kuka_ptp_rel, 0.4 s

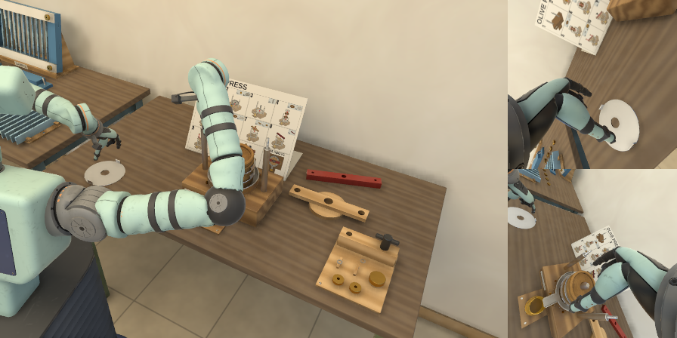R joints 8 100 51 106 144 -112 46, 414 -400 1130, 0 -1 -100, 94 33 -1, 54, tips 12 -6 104, 12 84 105, 5 36 62. L joints 114 34 -83 110 96 -102 110, 479 -39 912, 3 24 -97, -93 37 7, 54, tips 13 6 104, 13 -84 105, 6 -37 63. Torso joints 153. Base. Camera -477 -707 1720, 77 14 -62, 22 -97 5

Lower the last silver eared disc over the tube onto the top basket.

R: PTP_REL {A1 0.83, A2 -4.76, A3 -0.20, A4 6.65, A5 5.80, A6 -0.91, A7 -9.70}
R: GRIP(23.0)
R: SET_thumb({thumb_x 0.8, thumb_y 14.1, thumb_z -0.4})
R: SET_index({index_x 0.5, index_y -15.0, index_z -0.3})
L: PTP_REL {A1 -1.63, A2 3.44, A3 -8.01, A4 6.88, A5 2.79, A6 -3.11, A7 8.61}
L: GRIP(23.4)
L: SET_thumb({thumb_x 0.2, thumb_y -15.9, thumb_z 0.4})
L: SET_index({index_x 0.0, index_y 14.5, index_z 0.2})
